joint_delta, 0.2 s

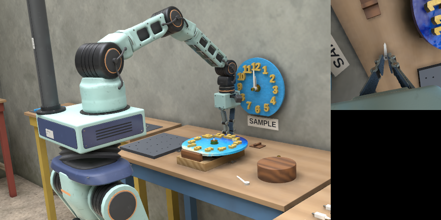R joints -17 71 -15 62 19 50 88, 654 98 22, -1 0 -100, -100 -2 1, 14. Torso joints 420. Base. Camera -623 -1126 535, 60 77 -21, 77 -63 -8

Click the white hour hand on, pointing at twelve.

R499488499507499504500486 B500500500
